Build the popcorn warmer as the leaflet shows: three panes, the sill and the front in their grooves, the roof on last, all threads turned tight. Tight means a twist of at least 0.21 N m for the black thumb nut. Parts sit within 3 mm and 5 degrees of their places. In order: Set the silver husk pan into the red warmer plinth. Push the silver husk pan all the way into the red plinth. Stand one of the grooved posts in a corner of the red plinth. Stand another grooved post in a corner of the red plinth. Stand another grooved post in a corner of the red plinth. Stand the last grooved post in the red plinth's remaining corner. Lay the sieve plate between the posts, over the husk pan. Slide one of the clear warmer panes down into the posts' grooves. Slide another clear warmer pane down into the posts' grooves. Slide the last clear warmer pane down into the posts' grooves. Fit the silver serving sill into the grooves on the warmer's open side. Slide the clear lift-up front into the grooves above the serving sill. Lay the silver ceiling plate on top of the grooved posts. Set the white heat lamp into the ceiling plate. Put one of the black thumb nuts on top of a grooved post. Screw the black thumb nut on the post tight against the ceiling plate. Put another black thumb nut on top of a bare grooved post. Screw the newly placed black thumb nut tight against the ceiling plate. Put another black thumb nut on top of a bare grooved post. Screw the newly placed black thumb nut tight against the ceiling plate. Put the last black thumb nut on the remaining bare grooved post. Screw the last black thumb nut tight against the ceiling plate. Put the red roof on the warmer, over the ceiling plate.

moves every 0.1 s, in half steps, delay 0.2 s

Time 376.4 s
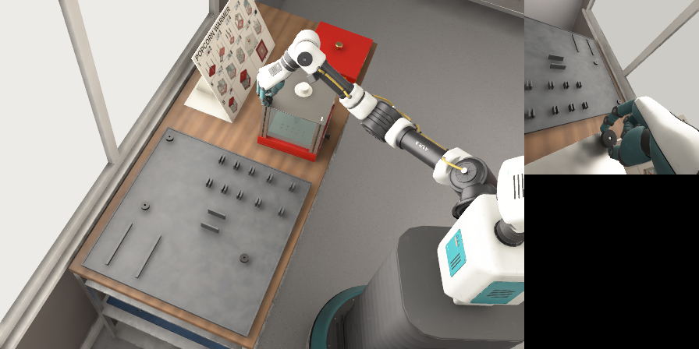C559 R532838514499600500406499466003t502535624i528559625m506545569r490541562l478541556e614818479

Rt512506498i494495497
Rt512507498i493494498
Rt512508498i493493498
Rt511509497
Rt509510497i497491497
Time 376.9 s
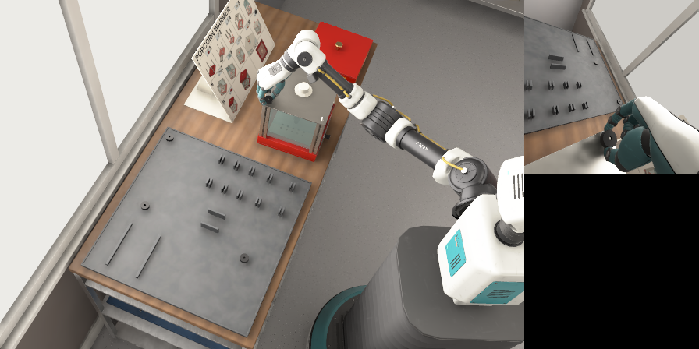C559 R532838514499600500406499466010t510529624i520565625m506545569r490541562l478541556e614818479

Rt505499500i498502500
Rt503496500i498505500
Rt501496500
Rt495498500i504503500
Rt488501500i512499500
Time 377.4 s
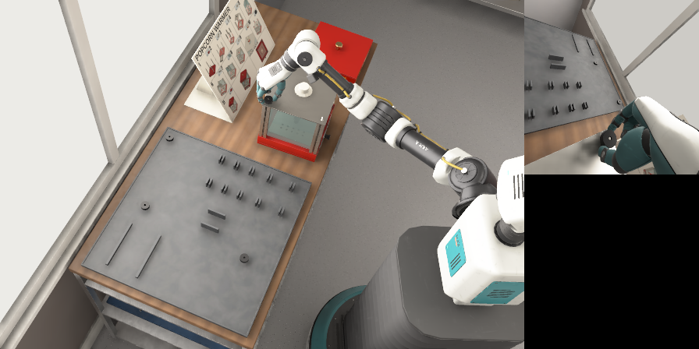C559 R532838514499600500406499466017t517526624i515569625m506545569r490541562l478541556e614818479

Rt484506500i516494500
Rt485508499i513492499
Rt494509499i505492499
Rt503510499i498491498
Rt508511499i494490498
